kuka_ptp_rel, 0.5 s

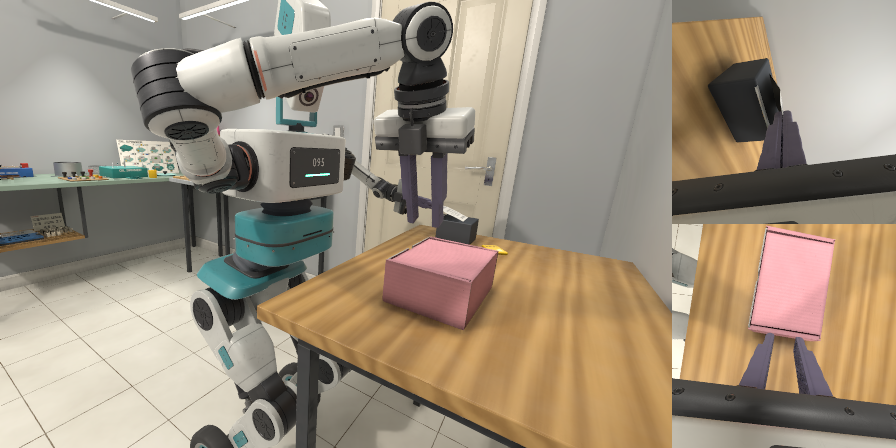R joints 115 41 -93 83 -57 90 -44, 494 -150 989, 0 37 -93, 100 0 0, 30. L joints 73 141 -110 131 35 33 -53, 326 452 905, 97 -23 -11, 11 -3 99, 0. Torso joints 211. Base. Camera 663 -648 1090, -55 80 -24, 81 58 5

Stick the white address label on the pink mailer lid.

L: PTP_REL {A1 -2.02, A2 1.56, A3 3.89, A4 1.27, A5 0.34, A6 -0.16, A7 2.63}
L: GRIP(0.0)
